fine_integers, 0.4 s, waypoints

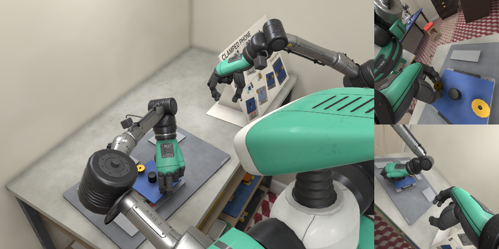R 467 -161 251, 1 0 -100, 84 54 1, 34, tips 15 22 124, 24 71 125, 6 72 125, -10 41 66, -21 39 60. L 458 80 61, 0 1 -100, 86 -51 0, 25, tips 15 -27 125, 24 -67 125, 6 -67 125, -10 -42 56, -22 -41 51. Base. Camera -58 425 795, 59 -49 -64, -65 -76 -1
46745,-16066,25071,15070,27504,90,3409,1508,2230,12427,2379,7126,12527,598,7152,12493,-981,4061,6597,-2141,3884,5960,45842,7976,6122,-27266,-15517,-109,2496,1513,-2727,12452,2374,-6720,12501,625,-6726,12473,-1030,-4212,5622,-2171,-4114,5140,0,0,0

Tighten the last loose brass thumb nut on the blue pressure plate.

46761,-16010,25132,15069,27503,85,3386,1524,2173,12431,2376,7130,12525,599,7156,12490,-989,4041,6500,-2119,3880,5966,45868,8076,6114,-17538,-26066,-135,3079,1519,-2364,12450,2373,-6843,12503,623,-6948,12480,-1030,-4162,5971,-2171,-3964,5490,45,-2,-3
